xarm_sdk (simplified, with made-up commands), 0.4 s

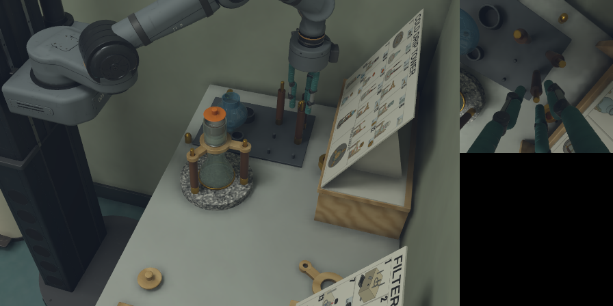R 581 268 916, 0 0 -100, 24 97 0, 38. Camera 726 -842 1852, -21 67 -72, 95 30 0
arm.set_servo_cartesian([581.2, 268.2, 916.0, -179.8, 0.0, 166.2])
arm.set_gripper_position(251)

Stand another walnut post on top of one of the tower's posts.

arm.set_servo_cartesian([581.7, 268.1, 858.8, -180.1, 0.1, 166.2])
